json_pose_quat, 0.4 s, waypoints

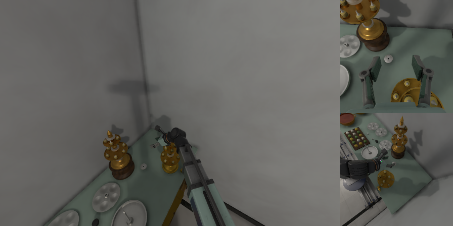R 443 598 288, -10 76 -65, 99 13 0, 64. Base. Camera 30 216 909, 71 43 -55, 52 -85 0
{"arm": {"position": [0.443, 0.598, 0.288], "rotation": [0.316, -0.600, -0.681, -0.276], "gripper": 0.064}, "base": [0.000, 0.000, 0.000]}

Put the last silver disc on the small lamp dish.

{"arm": {"position": [0.389, 0.671, 0.149], "rotation": [0.290, -0.661, -0.621, -0.307]}}
